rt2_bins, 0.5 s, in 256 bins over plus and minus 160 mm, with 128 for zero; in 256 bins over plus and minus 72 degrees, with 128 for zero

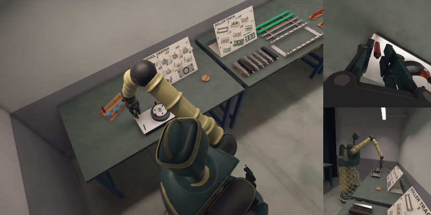R 719 -142 969, 0 -1 -100, -3 -100 1, 25. Base. Camera -115 219 2289, 45 -33 -83, -70 -71 -11

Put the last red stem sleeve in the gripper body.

0 172 150 160 128 128 141 173 128 128 128
